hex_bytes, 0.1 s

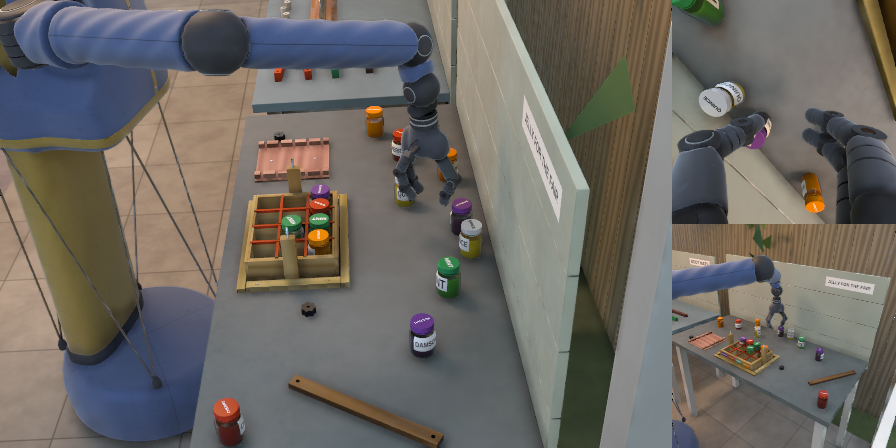R 141 1065 1616, 6 100 2, -81 3 59, 52, tips 0 -38 177, 15 37 178, -15 36 178. Base. Camera 1185, -4 58 82, 100 6 0

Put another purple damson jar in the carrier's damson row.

76076D81D8127F58D6A8F800800800800800800800800800800800800
